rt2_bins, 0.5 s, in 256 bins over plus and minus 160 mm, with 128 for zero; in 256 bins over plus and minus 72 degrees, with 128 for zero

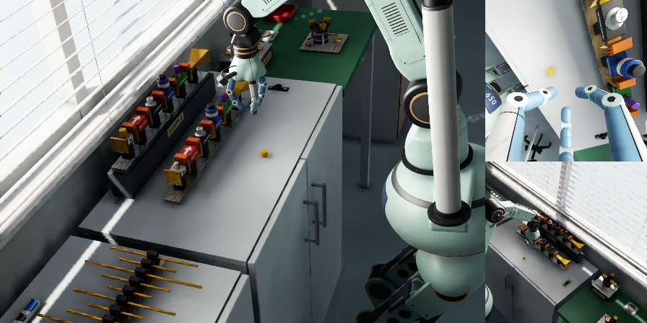R 434 -24 139, 0 0 -100, 60 -80 0, 34, tips 0 -25 147, 21 13 147, -22 13 147. Base. Camera -125 1326 1002, 33 -74 -58, -93 -35 -9

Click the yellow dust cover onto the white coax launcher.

0 97 149 63 127 128 68 194 128 128 128 128 128 128 128 128 128 128 128 128
